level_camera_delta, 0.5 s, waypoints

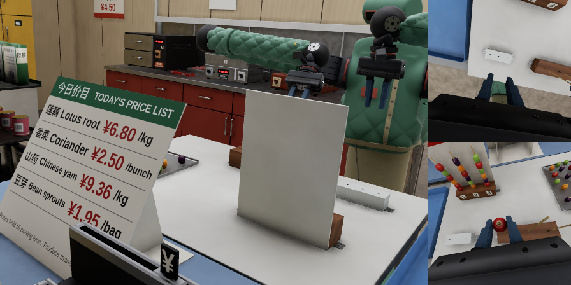R 259 232 1252, -39 71 -59, -83 0 55, 29. L 447 187 1101, 0 100 0, -78 0 63, 28. Base. Camera 476, 1 28 96, 100 -5 0

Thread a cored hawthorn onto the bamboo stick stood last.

R501613501500500500496 B500500500
